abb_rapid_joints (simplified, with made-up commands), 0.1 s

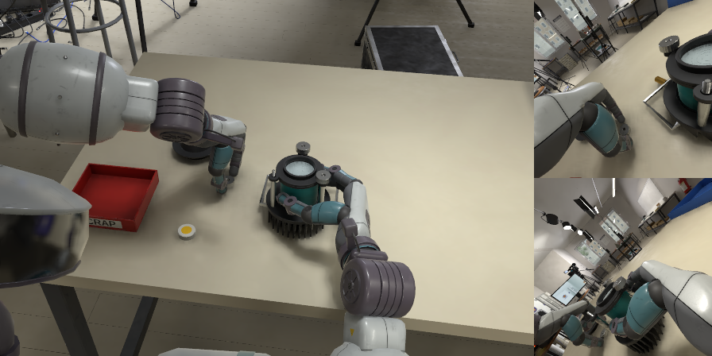R joints 33 13 14 130 -137 51 -117, 696 -242 71, 57 80 -20, 82 -58 3, 58, tips 26 19 153, 31 97 154, 7 97 154. L joints 135 22 -108 102 58 -60 76, 776 -100 21, 0 0 -100, -96 29 0, 19, tips 22 -30 153, 23 -84 155, 9 -54 82. Torso joints 292. Base. Camera -39 -234 746, 75 5 -66, 7 -100 0
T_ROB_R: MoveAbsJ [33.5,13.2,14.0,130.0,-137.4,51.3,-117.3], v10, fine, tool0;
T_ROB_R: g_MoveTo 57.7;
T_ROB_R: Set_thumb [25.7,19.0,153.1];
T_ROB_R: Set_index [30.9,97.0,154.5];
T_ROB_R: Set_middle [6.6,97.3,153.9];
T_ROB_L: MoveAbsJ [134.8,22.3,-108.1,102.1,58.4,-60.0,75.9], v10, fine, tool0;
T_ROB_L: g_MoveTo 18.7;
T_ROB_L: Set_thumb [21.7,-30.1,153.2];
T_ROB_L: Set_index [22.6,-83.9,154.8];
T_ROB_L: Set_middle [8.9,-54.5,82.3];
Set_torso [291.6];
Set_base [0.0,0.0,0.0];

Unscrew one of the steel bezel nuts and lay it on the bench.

T_ROB_R: MoveAbsJ [33.4,13.0,13.9,129.4,-137.6,52.0,-116.9], v80, fine, tool0;
T_ROB_R: g_MoveTo 43.2;
T_ROB_R: Set_thumb [24.7,59.7,142.0];
T_ROB_R: Set_index [29.0,69.1,148.4];
T_ROB_R: Set_middle [5.9,81.9,150.4];
T_ROB_L: MoveAbsJ [134.7,22.1,-108.1,101.7,58.6,-59.9,75.7], v20, fine, tool0;
T_ROB_L: g_MoveTo 20.2;
T_ROB_L: Set_thumb [21.7,-30.3,153.1];
T_ROB_L: Set_index [22.2,-89.1,153.8];
T_ROB_L: Set_middle [8.9,-51.5,88.3];
Set_base [0.0,-0.2,0.0];
